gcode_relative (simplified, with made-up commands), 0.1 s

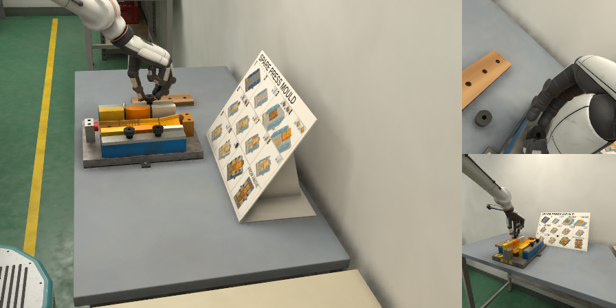R 673 46 109, 2 0 -100, 98 18 2, 25, tips 18 37 178, 33 83 177, 9 84 177, -15 60 80, -31 59 73. Base. Camera 518 -1343 750, 24 82 -52, 97 -25 6

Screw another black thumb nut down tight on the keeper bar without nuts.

G91 G1 X7.8 Y2.7 Z-0.7 A-0.1 B-0.2 C-0.1 S22.3
M100 (middle) 0.1 1.4 -0.1
M100 (base) -0.1 0.2 0.1
